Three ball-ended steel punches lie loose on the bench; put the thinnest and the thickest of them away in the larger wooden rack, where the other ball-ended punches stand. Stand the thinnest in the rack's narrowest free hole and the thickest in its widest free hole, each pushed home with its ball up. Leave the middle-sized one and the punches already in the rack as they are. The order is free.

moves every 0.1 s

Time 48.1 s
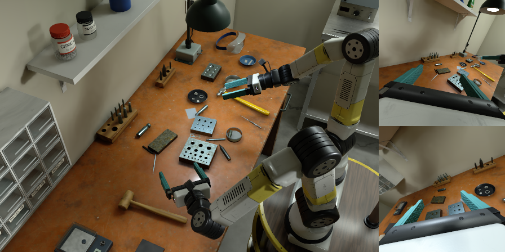C548 R540782558407537504517533593110e645692513 L493770447468529590594502533110e581696404

R501499500 L501499500500500500460
L501499500497502508460
L501499500493506520460
L502499500488510532500
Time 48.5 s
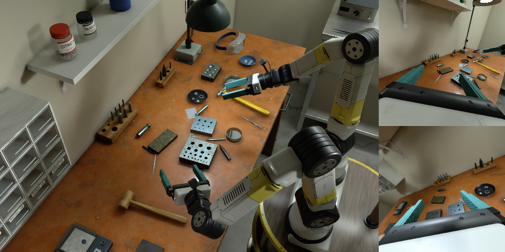C548 R540782558407537504517533593110e645692513 L493770447467529590593524526094e581696404

L502500500484514541460
L501500499483515546460
L500499499483515548460
L501499500482516548476
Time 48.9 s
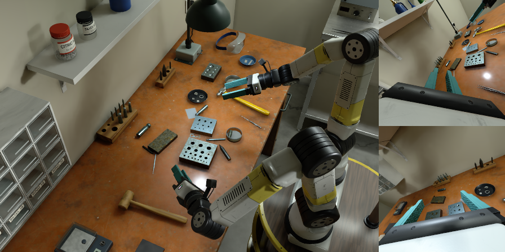C548 R540782558407537504517533593110e645692513 L492770447467529590556582494021e581696404

L502499500482516548500
L501499500482515548500
L501500500482515548500
L502499499482516548500
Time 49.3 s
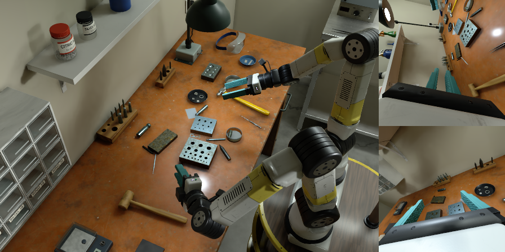C548 R540782558407537504517533593110e645692513 L493771447468529590483592464021e581696404

L501499499482516548500
L501499500483515548500
L501500500483515548500
L504503506486515536500
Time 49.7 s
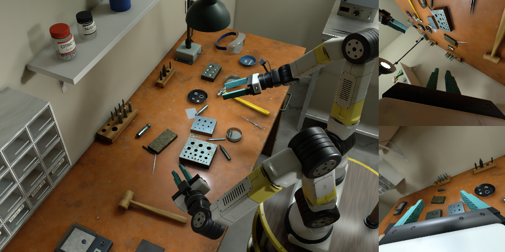C548 R540782558407537504517533593110e645692513 L493771447468529590422546458021e581696404

L507507515490513517500
L509511523492513506500
L511513527493515504500
L512514528493517504500
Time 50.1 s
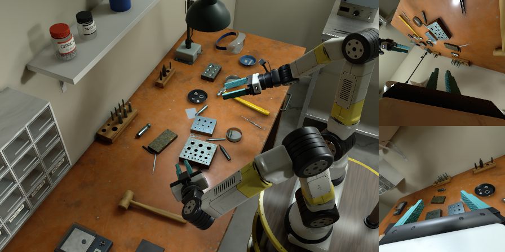C548 R540782558407537504517533593110e645692513 L497776457485537592409531473021e577697405

L513514528493517505500
L512514528494516506500
L511514527494516507500
L511514527495517507500
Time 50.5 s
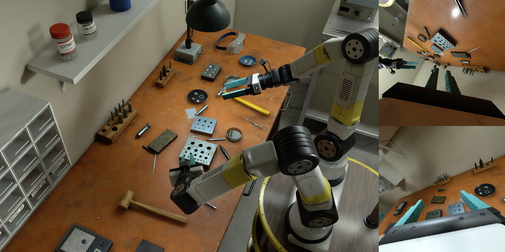C548 R540782558407537504517533593110e645692512 L501783470504545589402520495021e570699408

L511513526495517507500
L511513526496516508500
L511513525496516508500
L511513524496516508500
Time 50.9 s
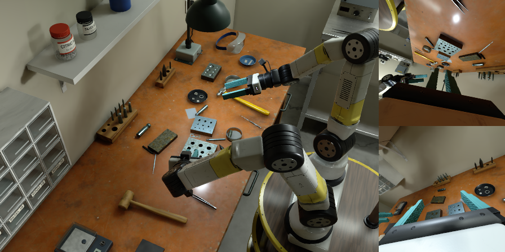C548 R540782558407537504517533593110e645692512 L506789481521552583402509519021e564702412

L510513524496516509500
L510512525497516509500
L509512524497516509500
L509513524497516509500
